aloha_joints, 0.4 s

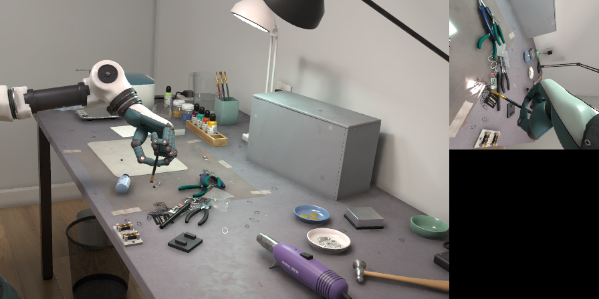R joints 21 38 77 0 -63 -1, 497 -623 870, -15 -58 -80, 97 -23 -1, 0, tips 17 36 106, 19 53 108, 6 43 71, -9 40 62, -22 39 57. Torso joints 328. Base. Camera 87 -1683 1313, 45 83 -33, 89 -45 8
[0.373, 0.669, 1.352, -0.005, -1.108, -0.020, 0.00, 0.017, 0.036, 0.106, 0.019, 0.053, 0.108, 0.006, 0.043, 0.071, -0.009, 0.040, 0.062, -0.022, 0.039, 0.057, 0.328, 0.000, 0.000, 0.000]

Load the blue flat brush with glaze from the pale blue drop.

[0.155, 0.864, 1.366, 0.070, -1.059, 0.204, 0.00, 0.017, 0.037, 0.106, 0.019, 0.052, 0.107, 0.006, 0.043, 0.070, -0.010, 0.041, 0.062, -0.021, 0.040, 0.057, 0.328, 0.000, 0.000, 0.000]
